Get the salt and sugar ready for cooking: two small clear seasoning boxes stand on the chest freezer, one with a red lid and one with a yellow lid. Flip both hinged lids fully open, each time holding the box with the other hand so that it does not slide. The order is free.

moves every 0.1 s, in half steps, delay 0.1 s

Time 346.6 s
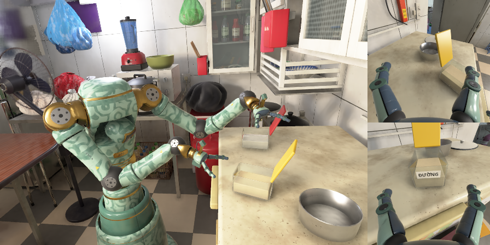C520 R520593409582532452450500414083t500442591i500558592e429607417 L566565426525526407403500474083t500558592i500443591e512594486

R446452529509500514500e501498497 L444472566e478514541
R463466521e505494490 L460482545
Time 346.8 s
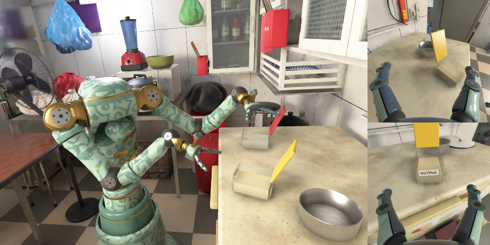C520 R515588412580537453450500413083t500442591i500558592e429607417 L560563433526526407404500473083t500558592i500443591e509596490

R484486508501500504500
hold
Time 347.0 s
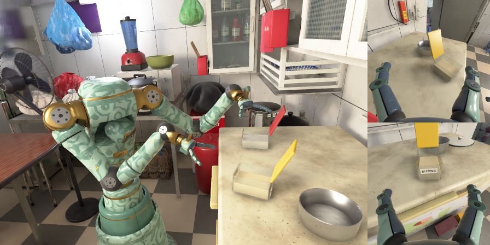C520 R514588412580538453450499413083t500442591i500558592e430606416 L560563433526526407404500473083t500558592i500443591e508596492

hold
L496496501
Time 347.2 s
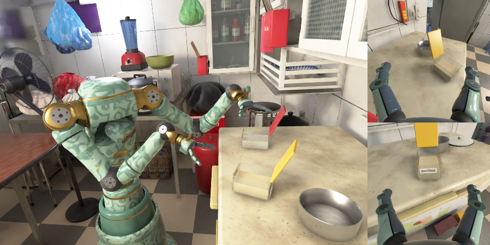C520 R514588412580538453450499414083t500442591i500558592e430606416 L560563433526526407404500474083t500558592i500443591e509596492

hold
hold
